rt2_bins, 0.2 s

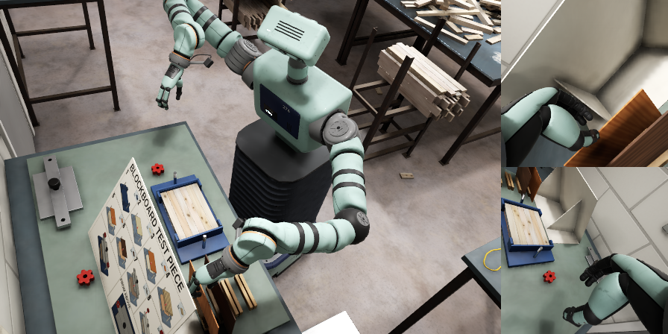R 420 -198 1052, 0 0 -100, 97 26 0, 46, tips 12 10 104, 18 68 105, 4 68 105. L 683 322 979, 5 -1 -100, -96 26 -6, 16, tips 13 -26 104, 18 -54 105, 4 -56 105. Base. Camera 945 599 1830, -52 -43 -74, -74 66 14

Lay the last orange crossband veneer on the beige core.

0 128 128 128 128 128 128 109 128 128 128 128 128 128 128 128 128 128 128 118 128 128 128 199 127 133 130 128 125 129 128 128 128 128 128 128
